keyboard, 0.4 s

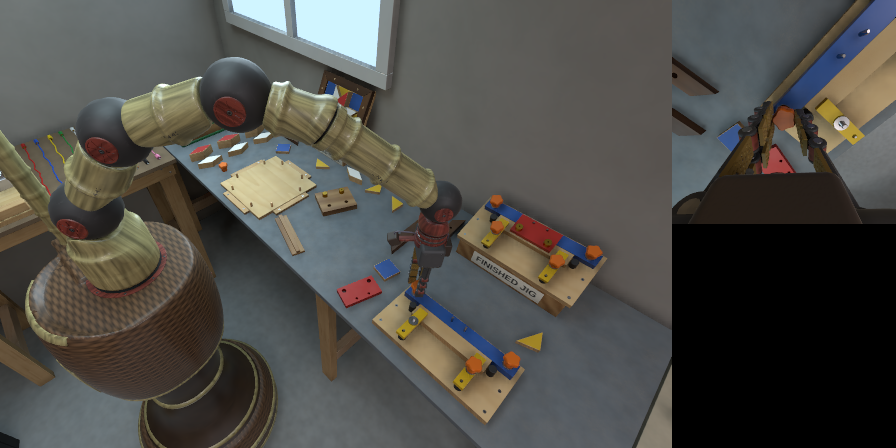R 201 744 519, 1 100 0, -3 0 -100, 29. Base. Camera 820, -1 71 70, 100 1 0

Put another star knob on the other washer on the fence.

> e46 x10
